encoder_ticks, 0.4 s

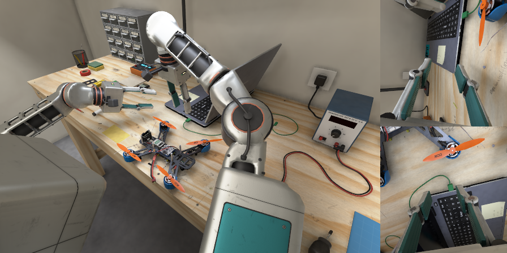R joints 166 21 -101 55 159 -140 137, 775 -271 114, 11 -13 -98, 78 63 0, 50. L joints 139 10 -78 64 -88 44 -115, 864 -146 97, 42 -83 -37, -16 34 -93, 50. Torso joints 48. Camera 168 -259 504, 77 -5 -63, -9 -100 -3
3941,2292,902,2677,3859,452,3610,50,3634,2157,1161,2773,1048,2552,741,50,48

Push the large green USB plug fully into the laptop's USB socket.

3936,2295,903,2684,3854,457,3609,50,3632,2157,1162,2771,1050,2553,738,50,48
